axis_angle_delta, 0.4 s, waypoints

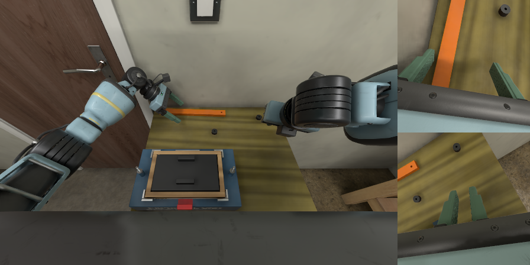R 462 -230 169, 50 -16 -85, -30 -95 0, 20. L 630 86 45, -3 -68 -73, -100 4 0, 95. Base. Head 0 54. Camera 181 0 513, 58 0 -81, 0 -100 0

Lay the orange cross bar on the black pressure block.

right position: 0.0 0.0 0.0
left position: 0.2 -1.1 -2.8; rotation: 0.70 -0.60 0.39 0.1
base: 0.0 0.0 0.0
